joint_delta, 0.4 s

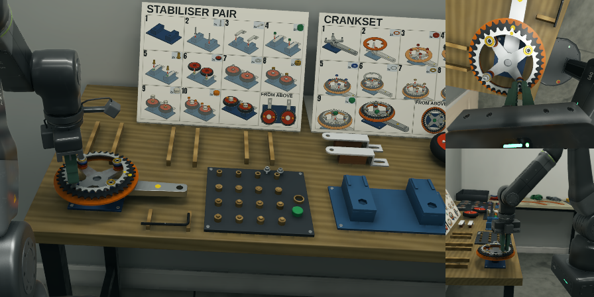R joints -1 27 112 0 41 80, 412 -58 78, 0 0 -100, -98 -20 0, 8. Torso joints 478. Base. Camera -441 -231 737, 81 -11 -57, -10 -99 5

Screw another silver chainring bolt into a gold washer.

R502501499505501992492 B500500500
